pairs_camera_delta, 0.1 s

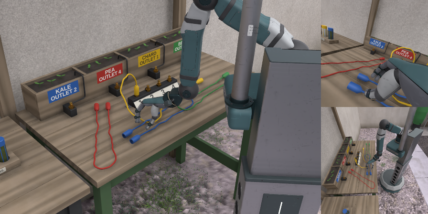R -70 63 1536, -40 88 27, -73 -48 49, 36, tips 15 21 124, 21 72 125, 4 73 126. Base. Camera 1783, 1 -85 -53

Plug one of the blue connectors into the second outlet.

position x=-3 y=+6 z=-4 rotation rx=+0.7 ry=-0.8 rz=-1.5 grip=+1 thumb thumb_x=+0 thumb_y=+0 thumb_z=+0 index index_x=+0 index_y=-1 index_z=+0 middle middle_x=+0 middle_y=+0 middle_z=+0 | base forward=+0 left=+0 turn_left=+0.0
